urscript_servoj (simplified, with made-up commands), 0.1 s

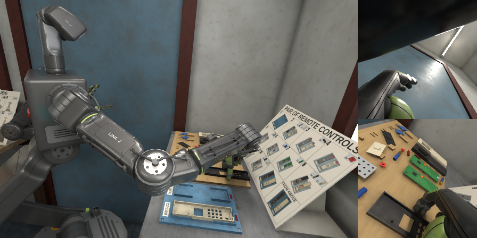R joints 47 62 -28 69 92 -81 -53, 510 -457 23, -1 -1 -100, 67 74 -1, 58, tips 15 10 124, 24 83 125, 6 83 125, -10 40 66, -22 39 59. L joints -45 16 -17 138 6 66 -5, 218 148 202, 84 -24 49, 44 -24 -86, 96, tips 15 12 123, 21 -106 124, 4 -106 125, -13 -107 122, -28 -104 102. Torso joints 301. Base. Camera -19 -822 435, 57 75 -33, 81 -58 8
right: servoj([0.8216, 1.0735, -0.4938, 1.2102, 1.6106, -1.4060, -0.9177])
right: rq_move(102)
right: set_thumb([0.015, 0.010, 0.124])
right: set_index([0.024, 0.083, 0.125])
right: set_middle([0.006, 0.083, 0.125])
right: set_ring([-0.010, 0.040, 0.066])
right: set_little([-0.022, 0.039, 0.059])
left: servoj([-0.7835, 0.2737, -0.3012, 2.4141, 0.1038, 1.1499, -0.0821])
left: rq_move(0)
left: set_thumb([0.015, 0.012, 0.123])
left: set_index([0.021, -0.106, 0.124])
left: set_middle([0.004, -0.106, 0.125])
left: set_ring([-0.013, -0.107, 0.122])
left: set_little([-0.028, -0.104, 0.102])
set_torso([0.301])
set_base([0.000, 0.000, 0.0000])

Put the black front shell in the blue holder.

right: servoj([0.8211, 1.0724, -0.4949, 1.2092, 1.6094, -1.4062, -0.9178])
right: rq_move(114)
right: set_thumb([0.015, 0.016, 0.124])
right: set_index([0.024, 0.077, 0.125])
right: set_middle([0.006, 0.077, 0.125])
right: set_ring([-0.010, 0.040, 0.065])
right: set_little([-0.021, 0.040, 0.059])
set_base([0.000, 0.000, -0.0004])
